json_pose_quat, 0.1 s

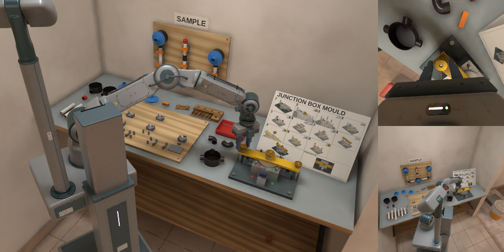R -252 -593 959, -1 0 -100, -17 -99 0, 40. Base. Camera -1020 278 1868, 65 -48 -58, -57 -82 4
{"arm": {"position": [-0.252, -0.593, 0.959], "rotation": [0.002, -0.996, 0.085, 0.004], "gripper": 0.040}, "base": [0.000, 0.000, 0.000]}

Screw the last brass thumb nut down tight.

{"arm": {"position": [-0.252, -0.593, 0.958], "rotation": [0.002, -0.996, 0.087, 0.003], "gripper": 0.000}}
